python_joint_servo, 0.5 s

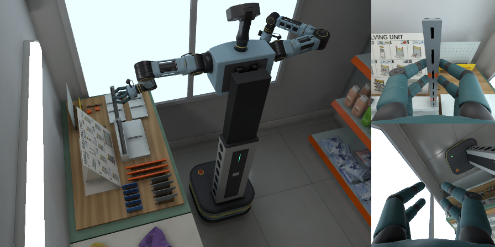R joints 34 94 -29 131 99 -85 -111, 357 -314 345, 6 12 -99, -87 50 1, 30, tips 19 -23 131, 19 24 131, -19 23 131, -19 -24 131. L joints 39 103 -92 119 9 -94 -127, 227 666 264, 0 96 -26, 100 0 -2, 13, tips 19 14 130, 19 -15 130, -19 -14 130, -19 15 130. Torso joints 865. Base. Camera -1281 715 1611, 65 -21 -73, -29 -96 2
right.servo_j([0.593, 1.634, -0.502, 2.287, 1.725, -1.478, -1.939])
right.gripper.move(0.030)
right.move_thumb(0.019, -0.023, 0.131)
right.move_index(0.019, 0.024, 0.131)
right.move_middle(-0.019, 0.023, 0.131)
right.move_ring(-0.019, -0.024, 0.131)
left.servo_j([0.672, 1.805, -1.600, 2.081, 0.156, -1.634, -2.209])
left.gripper.move(0.013)
left.move_thumb(0.019, 0.014, 0.130)
left.move_index(0.019, -0.015, 0.130)
left.move_middle(-0.019, -0.014, 0.130)
left.move_ring(-0.019, 0.015, 0.130)
torso.move(0.865)
base.move(0.000, 0.000, 0.000)

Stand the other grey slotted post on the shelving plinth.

right.servo_j([0.593, 1.632, -0.501, 2.287, 1.724, -1.481, -1.938])
right.gripper.move(0.031)
left.servo_j([0.672, 1.804, -1.601, 2.078, 0.157, -1.628, -2.202])
left.gripper.move(0.020)
left.move_thumb(0.019, 0.019, 0.130)
left.move_index(0.019, -0.020, 0.130)
left.move_middle(-0.019, -0.019, 0.130)
left.move_ring(-0.019, 0.020, 0.130)
